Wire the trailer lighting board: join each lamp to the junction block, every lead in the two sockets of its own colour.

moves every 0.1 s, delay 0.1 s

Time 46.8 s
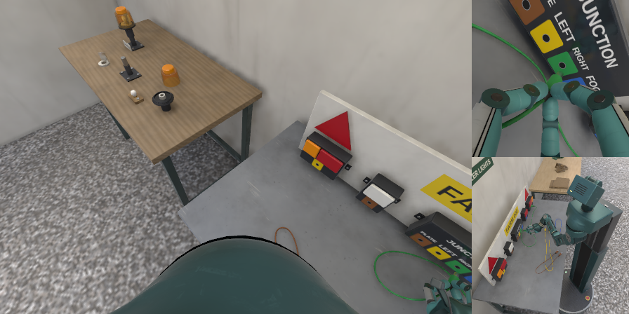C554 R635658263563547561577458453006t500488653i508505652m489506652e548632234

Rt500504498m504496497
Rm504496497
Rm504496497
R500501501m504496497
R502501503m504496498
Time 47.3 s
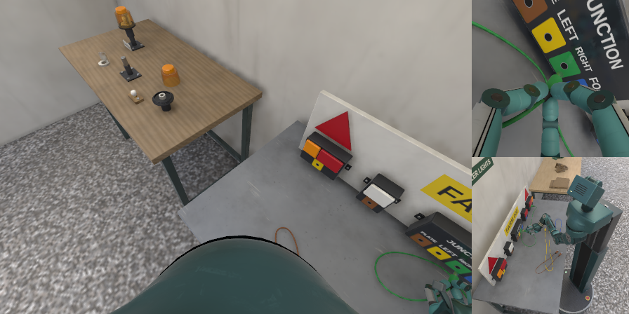C554 R636659263562547562578458454006t500488652i508505652m489506652e550631234

R504500505500500501500m504496498
R505499506m504496498
R505500505m504495497
R504500504m504495497
R503499503m504495497
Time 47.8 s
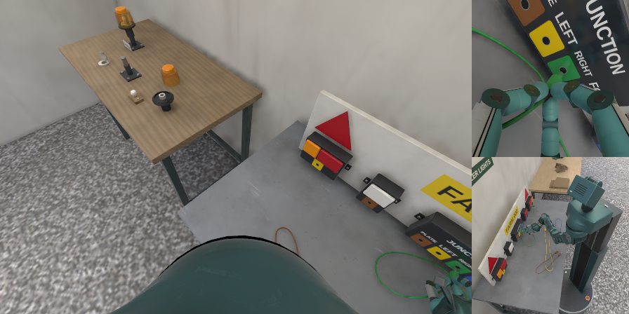C554 R638660266562548562579458454006t500488652i508505652m489506652e552630235

R502499503m504496498
R502500502m504496498
R503500503m504496498
R504500503m504495497
R504500504m504495497
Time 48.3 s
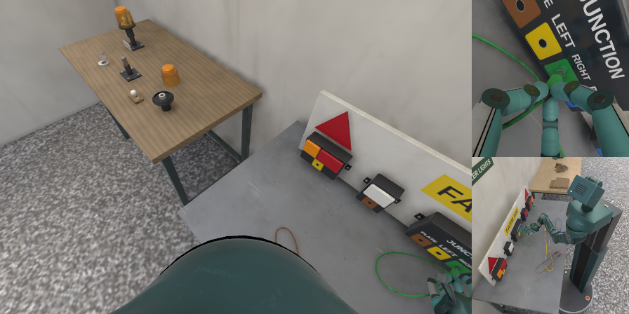C554 R640660267562548562579458454006t500488652i508505652m489506652e553629235

R504500504m504495498
Rm504496498
Rm504496498
Rm504495498
Rm504495498
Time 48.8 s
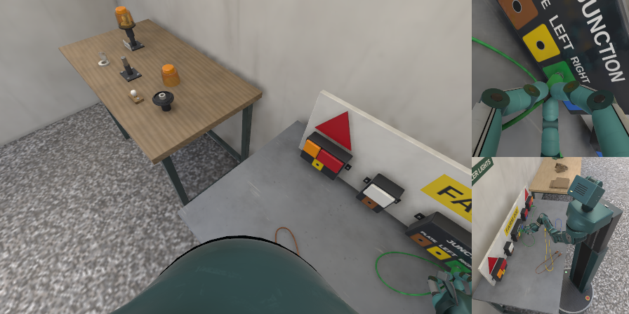C554 R641660268562548562579458454006t500488652i508505652m489506653e554628236

Rm504495498
R504499504m504495497
R506499506m504495497
R508499507m504495497
R509499509m504496498
R510499510m504496498
R511499511m504495498
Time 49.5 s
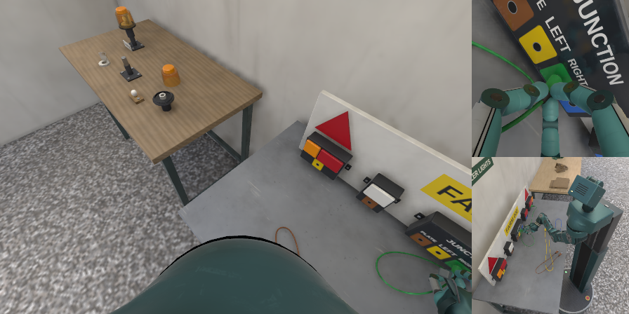C554 R643659270561548562579459454006t500488652i508505652m489506652e557627237

R512498511i497498498m504497498
R514498513
R515498513
R514498512
R511498510
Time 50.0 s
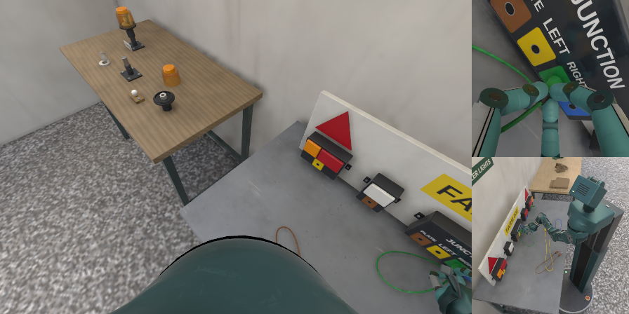C554 R644660271561550562579460455005t500488652i507504651m489506651e559625238

R508499507
R504500503
R499500499
R497500498
R497500498
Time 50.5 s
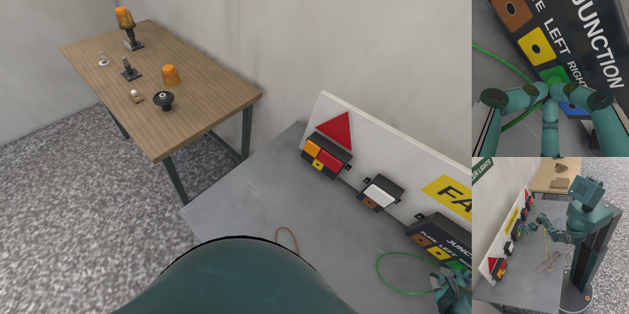C554 R643660270561549562579458454006t500488652i507504651m489507652e556627236

R497501498
R497501498
R498501498
hold
hold
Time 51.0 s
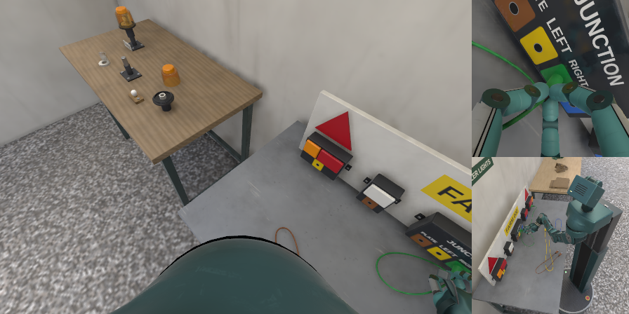C554 R641660269562548562579458454004t500489652i506504651m489506652e555628236

R500500500t500500499i501501500m502499499
Rt500496500i505503501m499501500
Rt500494501i508505502m496502501
Rt500494501
Ri505503501m497502500
Rt500499500
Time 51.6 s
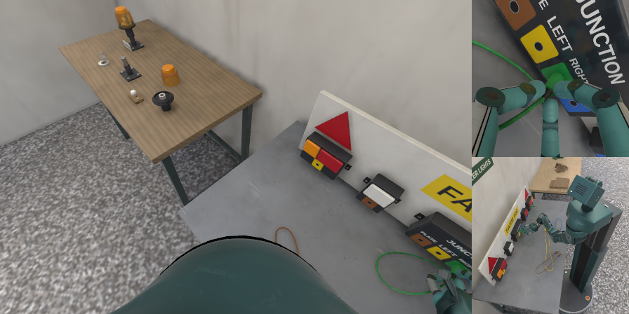C554 R641660269562548562579458454014t500484653i513507652m486508653e555628236

hold
hold
R499499499
R498498498
R496496497
R495494496t500502500i498499500m501499500
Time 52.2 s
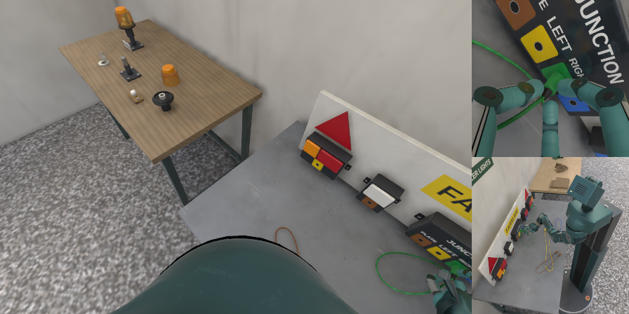C554 R641659268562548562579458454018t500482653i515509653m485509652e554628236

R493491494t500504498i496497498m504498498
R492489494t500501500i499499500m501499500
R495492496
R498497498
hold
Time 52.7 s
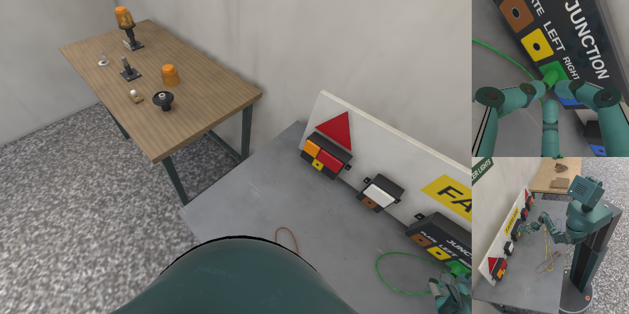C554 R638655266562548562579458454014t500484652i513508652m487508652e552630235

hold
R497498495499504500500
R492496488499511500500
R486501478499523501500
R480508470499534501500
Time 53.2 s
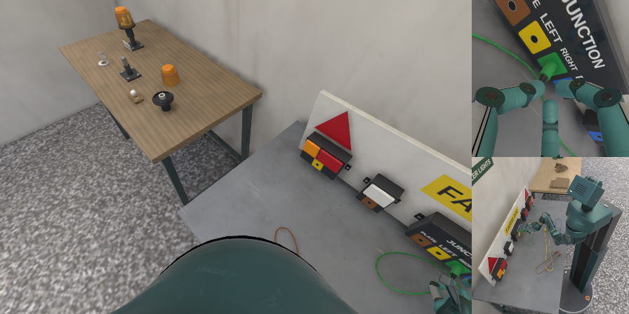C554 R636654262568549555573458447015t500484653i514508652m486508652e548632235

R472510464498542502500
R467508461498547502500
R462506461499549502500
R458506463500547501500
R461506469500541501500
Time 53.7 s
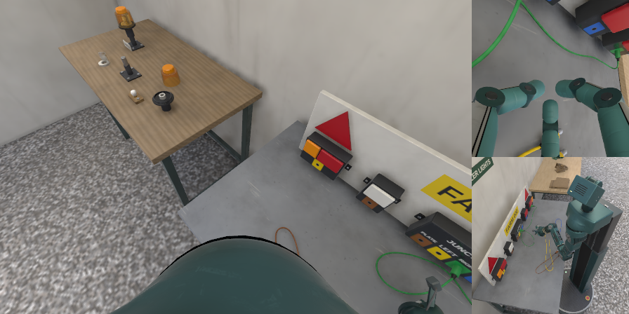C554 R621659241584553489515458411015t500484653i514508652m486508652e518647241

R468506474500534501500
R480509481500525501500
R489511487500515501500
R496508494500507501500
R499503498
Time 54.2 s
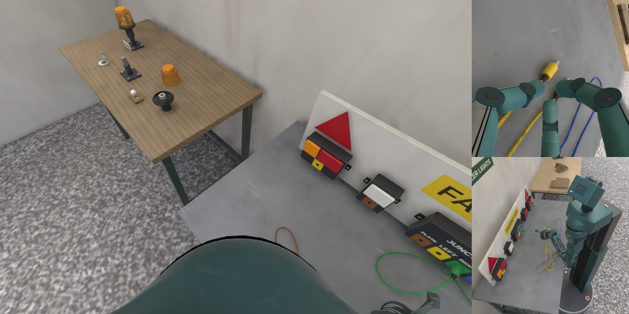C554 R608663229569554453474458413015t500484653i514508652m486508652e502649245

hold
hold
R505503496500499500500
R510507493
R514510491500497500500
R515511490500496499500
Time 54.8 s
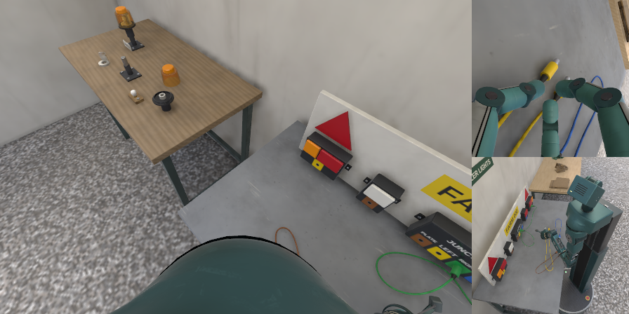C554 R610665227569555453474458413015t500484653i514508652m486508652e504649245

R513512491
R510511493500499500500
R507508496
R505506497t500503500i498499500m502499500
R504504498t500505500i496498500m504498500
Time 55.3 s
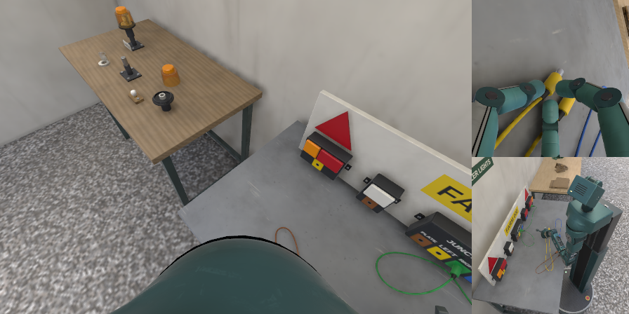C554 R616670223571554455477458412015t500484653i514508652m486508652e508649244

R503502498t500505500i496498500
R502502499t500501500i496497500m499500500
R501503499i495497500
R501503499
R501504499t500503499i498499499m502499500
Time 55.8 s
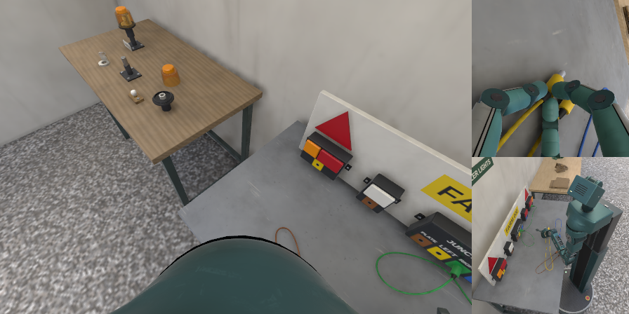C554 R617671222571554455477458412008t500487653i509505653m488507652e509649244

Rt500505498i496498497m504498499
hold
Rm504498498
hold
hold
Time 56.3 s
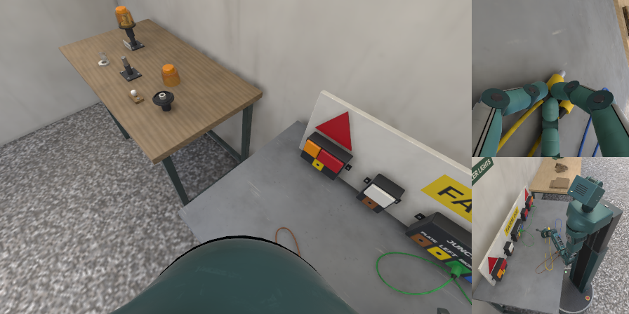C554 R618671222571554455477458412006t500488653i508505653m489506652e509649243

R500502500
R500501500
hold
R500500500
R500499500
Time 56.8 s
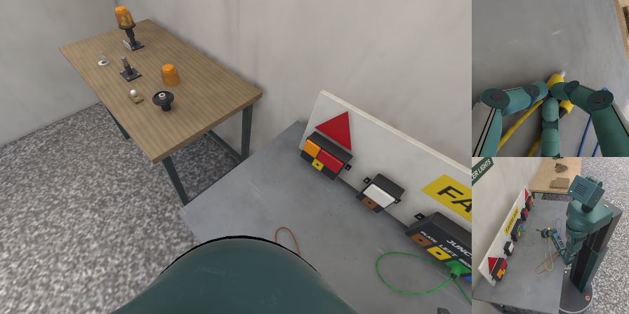C554 R617671222571554455477458412006t500488653i508505652m489506652e509649244

R500498500
R500497500
R500496500
R500493500
R500489500
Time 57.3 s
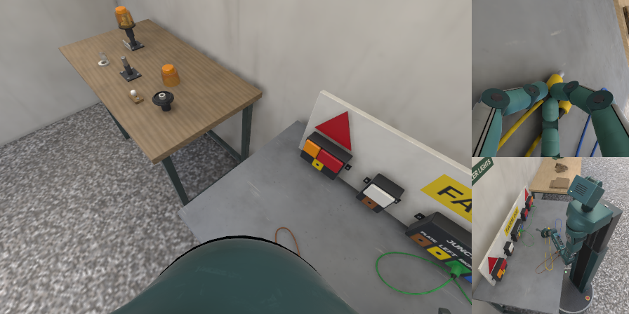C554 R617670222571554455477458412006t500488653i508505652m489506652e509648244

R500484500
R500481500
R500483500
R500487500
R500493500
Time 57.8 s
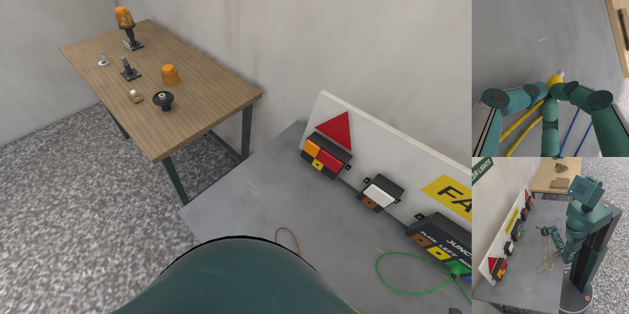C554 R617662222571554455477458412006t500488653i508505652m489506652e512648243

hold
hold
R500493505499495500500
R501486511498490500500
R502481521497481501500
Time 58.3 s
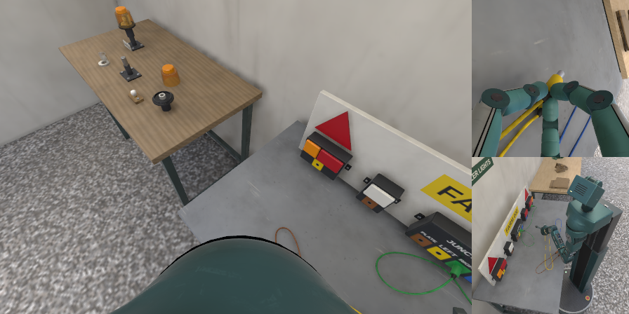C554 R617659224573554458481457412006t500488653i508505652m489506652e513648243

R502480530496471501500
R502482538494464500500
R503486542493461500500
R506489545493460499500
R508493546493459498500
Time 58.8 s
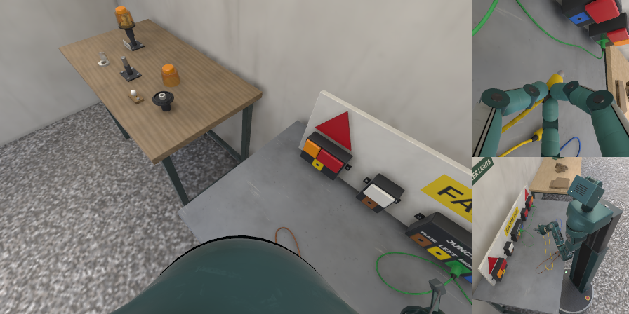C554 R619650243585552499530448420006t500488653i508504652m489506652e522646241

R512500549494459497500
R515507550495462497500
R516517543496471497500
R515524534497480498500
R512523522498489499500
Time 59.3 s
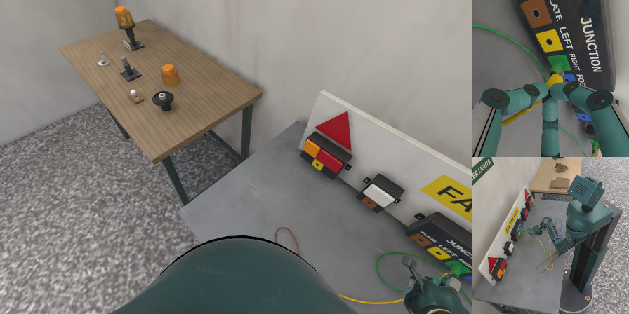C554 R624652266575550544566440455006t500488653i508504652m489506652e534641241

R508517513499494499500
R504509506
hold
hold
hold
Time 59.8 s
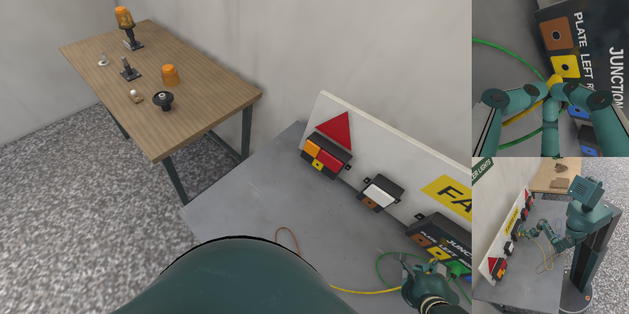C554 R628660274570550551570438464006t500488653i508504652m489506652e537640242

R502500501
R503500503
R504499504
R503499503501499500500
R503500503
